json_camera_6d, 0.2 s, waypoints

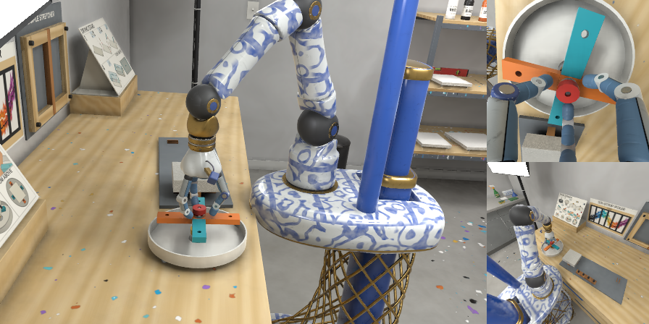R -101 106 1097, -7 92 38, -99 -12 12, 46, tips 0 -31 147, 27 15 147, -27 16 147. Base. Camera 1475, 8 -92 -38
{"arm": {"position": [-0.101, 0.106, 1.097], "rotation": [-0.156, 0.362, -0.919, -0.985, -0.123, 0.119], "gripper": 0.046, "thumb": [0.000, -0.031, 0.147], "index": [0.027, 0.015, 0.147], "middle": [-0.027, 0.016, 0.147]}, "base": [0.000, 0.000, 0.000]}

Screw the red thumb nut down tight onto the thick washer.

{"arm": {"position": [-0.101, 0.106, 1.096], "rotation": [0.309, 0.382, -0.871, -0.949, 0.056, -0.312], "gripper": 0.046, "thumb": [0.000, -0.031, 0.147], "index": [0.027, 0.015, 0.146], "middle": [-0.027, 0.016, 0.146]}, "base": [0.000, 0.000, 0.000]}
